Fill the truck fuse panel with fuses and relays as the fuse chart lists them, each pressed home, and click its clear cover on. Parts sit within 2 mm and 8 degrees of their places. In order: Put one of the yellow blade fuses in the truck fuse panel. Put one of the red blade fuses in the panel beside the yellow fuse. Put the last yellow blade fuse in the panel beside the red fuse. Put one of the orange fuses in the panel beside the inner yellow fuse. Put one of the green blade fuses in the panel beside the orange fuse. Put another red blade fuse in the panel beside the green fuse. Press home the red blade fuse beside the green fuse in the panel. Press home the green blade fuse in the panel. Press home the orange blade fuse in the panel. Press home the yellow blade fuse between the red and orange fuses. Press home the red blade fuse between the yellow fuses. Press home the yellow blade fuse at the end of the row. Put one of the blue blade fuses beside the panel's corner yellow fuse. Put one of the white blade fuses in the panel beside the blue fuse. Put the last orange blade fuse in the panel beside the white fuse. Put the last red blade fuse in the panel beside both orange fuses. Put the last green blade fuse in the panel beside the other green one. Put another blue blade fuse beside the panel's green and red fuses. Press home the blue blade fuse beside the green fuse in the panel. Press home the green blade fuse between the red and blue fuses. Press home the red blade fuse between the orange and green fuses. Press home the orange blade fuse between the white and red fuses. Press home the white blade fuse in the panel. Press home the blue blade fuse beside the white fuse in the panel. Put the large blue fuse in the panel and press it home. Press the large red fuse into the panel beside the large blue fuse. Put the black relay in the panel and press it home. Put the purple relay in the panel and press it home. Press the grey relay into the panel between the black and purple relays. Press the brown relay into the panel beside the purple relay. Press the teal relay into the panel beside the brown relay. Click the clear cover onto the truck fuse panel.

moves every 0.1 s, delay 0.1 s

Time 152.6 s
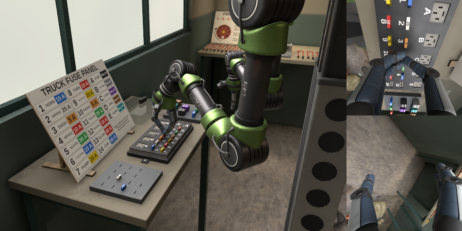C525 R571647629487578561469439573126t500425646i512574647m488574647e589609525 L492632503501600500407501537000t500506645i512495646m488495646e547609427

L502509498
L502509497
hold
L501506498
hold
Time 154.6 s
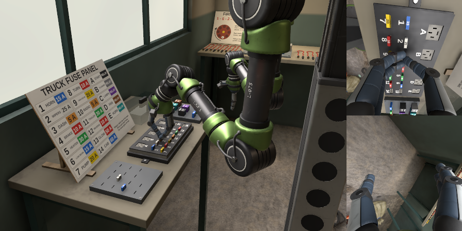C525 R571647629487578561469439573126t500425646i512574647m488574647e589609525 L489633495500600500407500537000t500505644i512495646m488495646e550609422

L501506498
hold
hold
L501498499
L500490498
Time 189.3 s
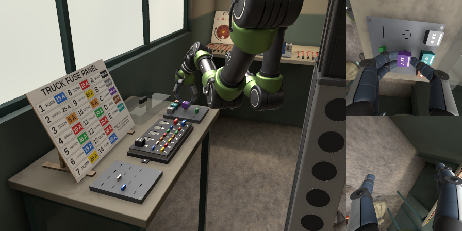C525 R571647630487578561469439573126t500425646i512574647m488574647e589609525 L514631571504600499407504536022t500520644i512481646m488481646e541588481

L492477484
L486484473
L478492459
L472496450499500499500
L468499443
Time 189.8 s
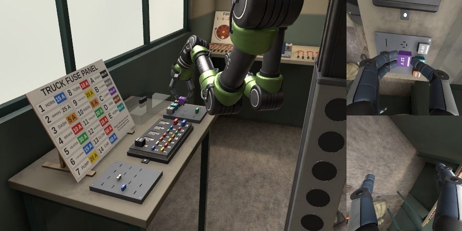C525 R571647630487578561469439573126t500425646i512574647m488574647e589609525 L509624562504600499407504536022t500520644i512481646m488481646e540592476

L468499441
L467500440499500499500
L468499441
L467499441499500499500
L468499441499500499500
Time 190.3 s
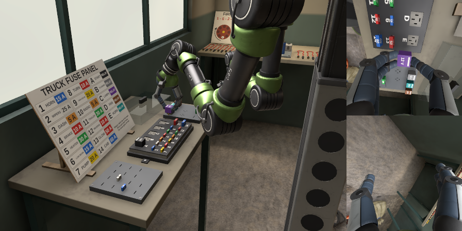C525 R571647629487578561469439573126t500425646i512574647m488574647e589609525 L495624537506600498407506536022t500520644i512481646m488481646e536600459

L468500442499500499500
L470501445499500499500t500480492m500518493
L475505454
L481510465
L489515479
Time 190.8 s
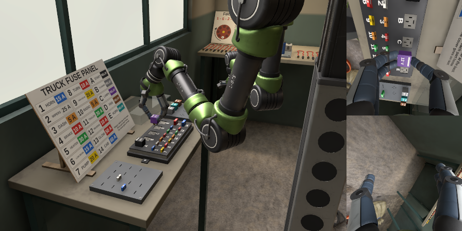C525 R571647629487578561469439573126t500425646i512574647m488574647e589609525 L482625514507600497407508536022t500520644i512481646m488481646e536605445

L495516489
L499512496
L500506498
hold
hold
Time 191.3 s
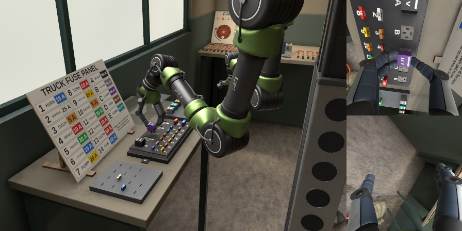C525 R571647630487578561469439573126t500425646i512574647m488574647e589609525 L480630511507600497407508536022t500520644i512481646m488481646e537606441

hold
L501502499
L501504499500500501500
L501508499
L501510499
L501512498
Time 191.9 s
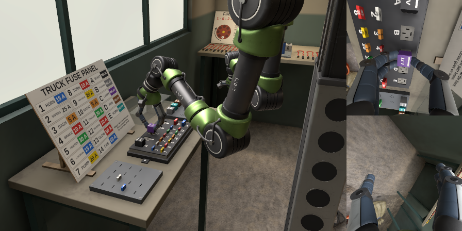C525 R571647630487578561469439573126t500425646i512574647m488574647e589609525 L480632511506600497407507536022t500520644i512481646m488481646e538606440

L501513498
L501513498
L501513499
hold
L501509499t500479491m500517494
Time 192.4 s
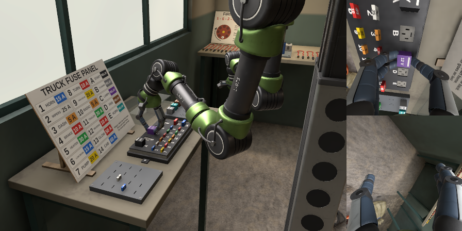C525 R571647629487578561469439573126t500425646i512574647m488574647e589609525 L480634511506600497407506536022t500519643i512481646m488481646e539607439

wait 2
L501504498
L501500498t500484494i500514496m500513496
L501499499t500495498i500505499m500505499
Lt500501500i500499500m500499500
Lt500502500i500498500m500498500
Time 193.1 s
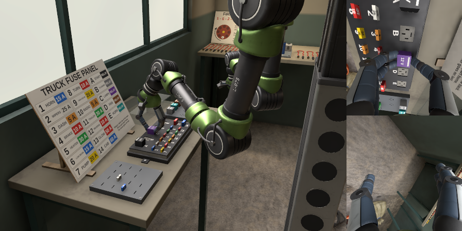C525 R571647630487578561469439573126t500425646i512574647m488574647e589609525 L480634511507600497407507536023t500520643i512480646m488480646e538607439

Lt500502500i500498500m500498500
hold
Lm500499500
L500499499
L500498499
L500492499
L501485500i500498500m500499500
L503479506t500502501m500498500
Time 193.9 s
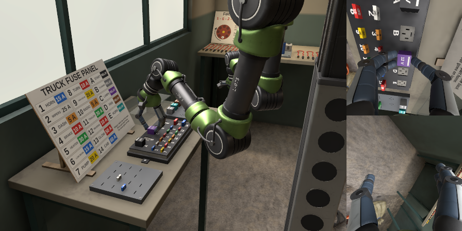C525 R571647629487578561469439573126t500425646i512574647m488574647e589609525 L480633511506600497407507536028t500523644i512477646m488477646e538607439

L506477515t500503501i500498500
L511483531t500503501i500498500m500498500
L515490546500500501500t500502501
L519496557
L521498562501500501500t500501501
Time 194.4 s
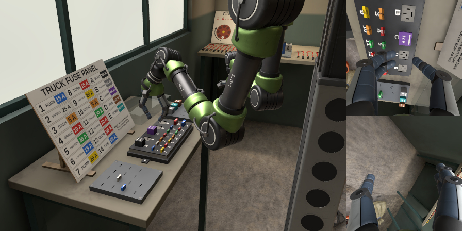C525 R571647629487578561469439573126t500425646i512574647m488574647e589609525 L483626522506600497407507536034t500526645i512474646m488475646e535604447

L522499565
L522499565
L522499565502500501500
L521499562
L519503554
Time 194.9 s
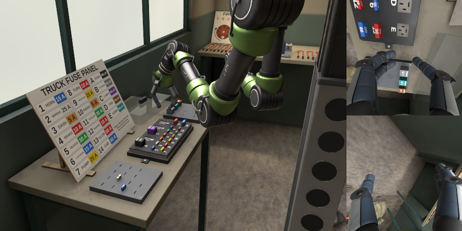C525 R571647630487578561469439573126t500425646i512574647m488574647e589609525 L492626551505600497407505536035t500527646i512474646m488475646e534597466

L515508543501500501500
L510517526
L505524513
L502526504
L501523500
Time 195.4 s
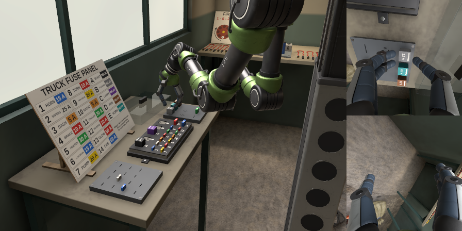C525 R571647630487578561469439573126t500425646i512574647m488574647e589609525 L497632565504600498407505536035t500527646i512474646m488475646e534589478

L501514499
hold
hold
hold
L500500498
hold
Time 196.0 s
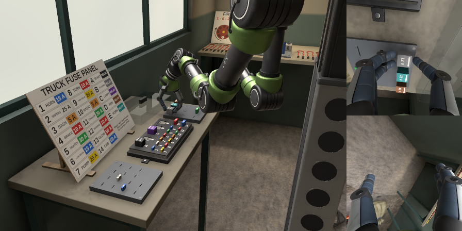C525 R571647630487578561469439573126t500425646i512574647m488574647e589609525 L497637565504600498407504536035t500527646i512474646m488475646e534590477

hold
Lt500495500i500503501m500503501
Li500504501m500504501
Lt500494500i500505500m500504500
Lt500494500i500506500m500506500
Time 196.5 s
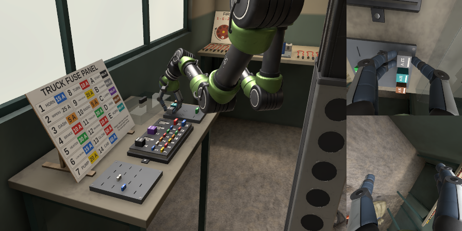C525 R571647630487578561469439573126t500425646i512574647m488574647e589609525 L497637565504600498407504536028t500523646i512477647m488477647e534590477

Lt500494500i500506500m500506500
Lt500495498i500504499m500503499
Lt500486494i500511496m500510496
Lt500478489i500517493m500517493
Lt500476489i500520492m500519493
Li500521492m500520492
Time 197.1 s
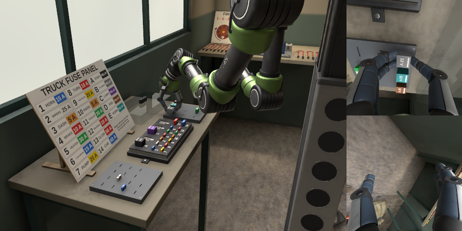C525 R571647630487578561469439573126t500425646i512574647m488574647e589609525 L497637565504600498407504536022t500519645i512479647m488479647e534590477

hold
hold
L501497499
L501495499
L501492499
L501490499
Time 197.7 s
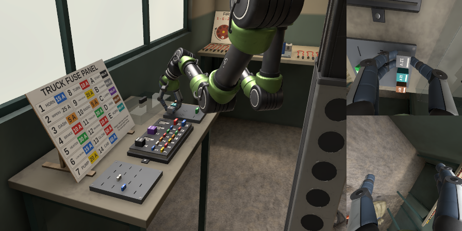C525 R571647630487578561469439573126t500425646i512574647m488574647e589609525 L497637565504600498407504536022t500518645i512479647m488479647e534590477

L501486499
L500481499
L500475498
L499471495
L496475485
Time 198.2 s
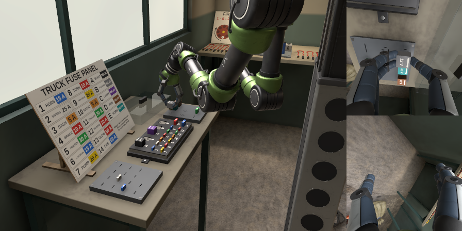C525 R571647630487578561469439573126t500425646i512574647m488574647e589609525 L497629565504600498407504536022t500518645i512479647m488479647e534589478

L491482472
L486491456
L482496444499500499500
L480499436
L479499433499500499500
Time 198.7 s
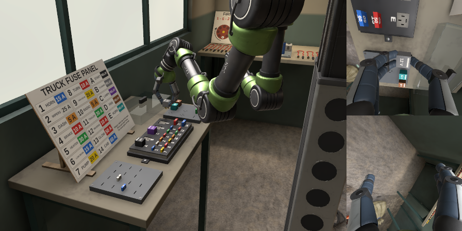C525 R571647629487578561469439573126t500425646i512574647m488574647e589609525 L492624550504600498407505536022t500518645i512479647m488479647e534595469

L479499433
L479499433499500499500
L479500433
L479500433499500499500
L479500435499500499500
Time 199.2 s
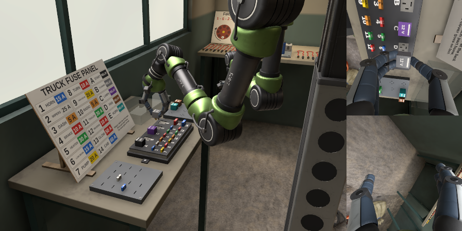C525 R571647630487578561469439573126t500425646i512574647m488574647e589609525 L483624522506600498407506536022t500518645i512479647m488479647e534603451

L481501440
L485507451499500499500
L489513464
L494518479
L497518490
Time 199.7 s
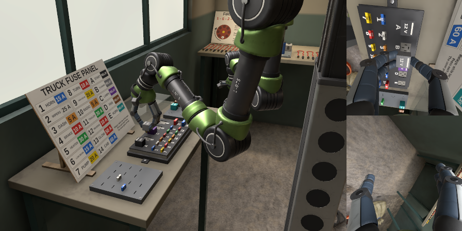C525 R571647629487578561469439573126t500425646i512574647m488574647e589609525 L476626500507600497407508536022t500518645i512479647m488479647e538607437

L500513496
hold
hold
hold
hold
L500501500
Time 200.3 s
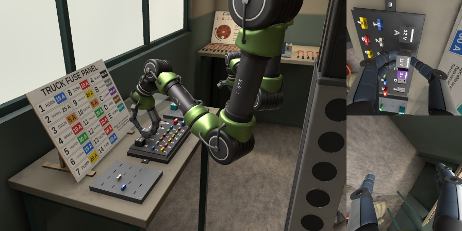C525 R571647629487578561469439573126t500425646i512574647m488574647e589609525 L475631499507600497407508536022t500518645i512479647m488479647e540607434

L500502500499500500500
L500503500t500478491i500521491
L500504500
L500507499
L500509499
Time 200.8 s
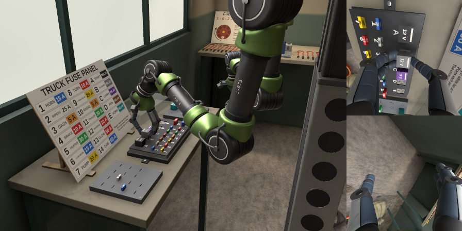C525 R571647629487578561469439573126t500425646i512574647m488574647e589609525 L475632499507600496407508536022t500519645i512480647m488480646e539607435

L501511499
L501513499
L501513498
L501513498
L501511498
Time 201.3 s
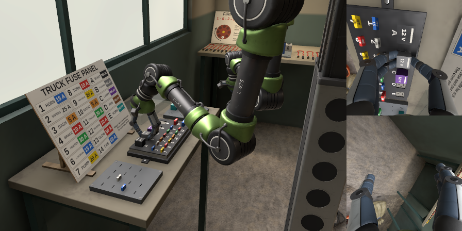C525 R571647629487578561469439573126t500425646i512574647m488574647e589609525 L475635499507600496407508536022t500518645i512480646m488480646e540607434

Lt500477489i500520493m500519493
hold
L501509499
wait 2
L501504499
L501500499t500483494i500516496m500515496
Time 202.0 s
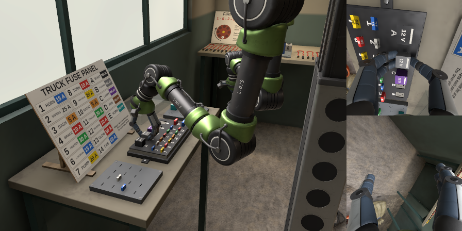C525 R571647629487578561469439573126t500425646i512574647m488574647e589609525 L475635499507600496407508536021t500517644i512479646m488479646e540608434

L501499499t500494498i500505499m500505499
Lt500501500i500499500m500499500
Lt500502500i500498500m500498500
Lt500503500i500497500m500497500
hold
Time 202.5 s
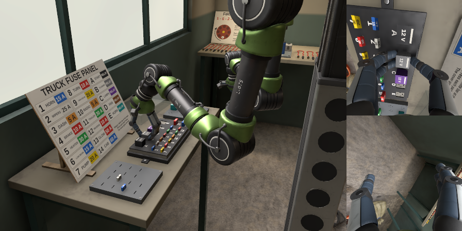C525 R571647630487578561469439573126t500425646i512574647m488574647e589609526 L475635499507600496407508536027t500520644i512476647m488476646e540608434

Li500499500m500499500
Lm500501500
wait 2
L500499499t500503501m500499500
L500494499t500504501
L501487499t500504501i500499500
L502478502
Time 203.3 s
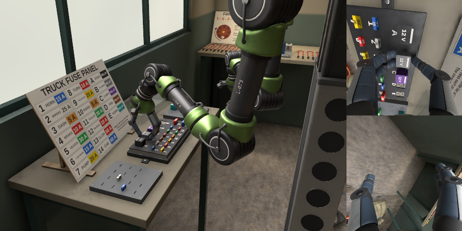C525 R571647629487578561469439573126t500425646i512574647m488574647e589609525 L475634499507600496407508536032t500524645i512475647m488475646e540608434

L504473508t500502500
L508478520
L512486533t500501500
L517494546500500501500
L520497555
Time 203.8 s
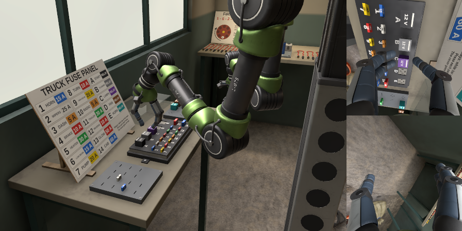C525 R571647629487578561469439573126t500425646i512574647m488574647e589609525 L478626507507600496407508536035t500527645i512474647m488475646e537606439

L522498560501500501500
L523499561
L523499561
L523499561502500501500
L523499561
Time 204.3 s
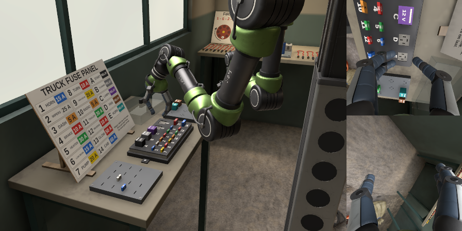C525 R571647630487578561469439573126t500425646i512574647m488574647e589609525 L487626533506600496407507536035t500527645i512474647m488475646e534602455

L523499561
L523499560
L523499560501501501500
L523498560
L523498560502500501500
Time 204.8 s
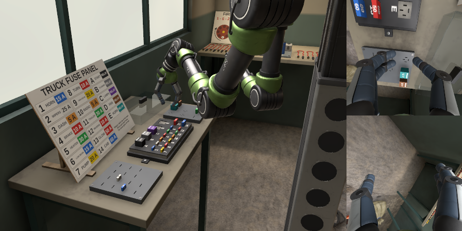C525 R571647630487578561469439573126t500425646i512574647m488574647e589609525 L496626560505600497407506536035t500527645i512474647m488475646e534593473

L522498559
L521500555502500501500
L517504545
L513510534
L508519520
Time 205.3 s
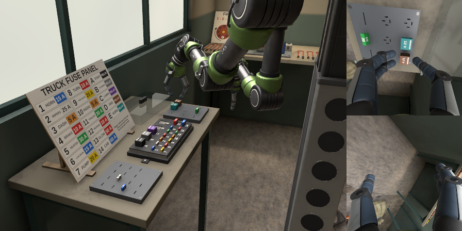C525 R571647630487578561469439573126t500425646i512574647m488574647e589609525 L504627583504600498407504537035t500527645i512474647m488475646e535577492

L504525509
L502525501
L501521499
L500513498
hold
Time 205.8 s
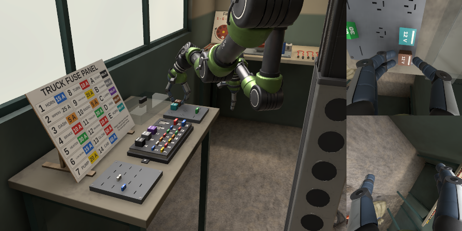C525 R571647629487578561469439573126t500425646i512574647m488574647e589609525 L506636587504600498407504537035t500527645i512474647m488475646e536571497

hold
hold
hold
Lt500496500i500505500m500504500
hold
Lt500496500i500505500m500504500
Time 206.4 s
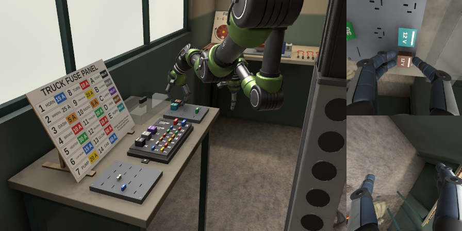C525 R571647629487578561469439573126t500425646i512574647m488574647e589609525 L506637587504600499407504537031t500525645i512476647m488476646e536571497

Lt500496500i500505500m500504500
Lt500496500i500505500m500504500
Lt500501500i500501499m500501500
Lt500492497i500507497m500506498
L501499499t500482493i500514495m500513496
Lt500476489i500519493m500518493
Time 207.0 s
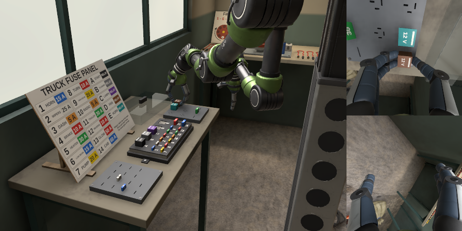C525 R571647630487578561469439573126t500425646i512574647m488574647e589609525 L506637587504600499407504537025t500522645i512480646m488480646e536571497

hold
Li500519493m500518493
Lt500479491
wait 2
L500497499
L500495499
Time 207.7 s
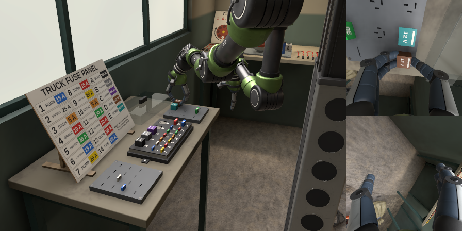C525 R571647630487578561469439573126t500425646i512574647m488574647e589609525 L506637587504600499407504537022t500520644i512481646m488480646e536571497

L500492499
L501489498
L501486498
L500482497
L499478493
